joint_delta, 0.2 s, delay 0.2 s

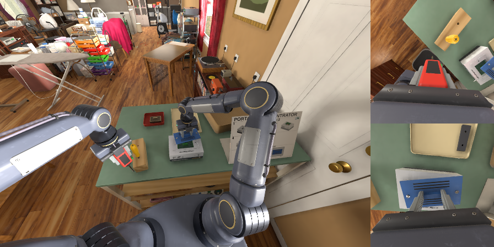R joints 4 40 22 95 -40 60 35, 485 -132 136, 0 -1 -100, 6 -100 1, 43. L joints -44 3 -23 114 -19 72 62, 331 176 275, 0 0 -100, 57 -82 0, 42. Torso joints 583. Base. Camera 41 -10 737, 65 -16 -74, -24 -97 0

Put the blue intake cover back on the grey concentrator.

R469483481539516479618489 L500500500499500502500487
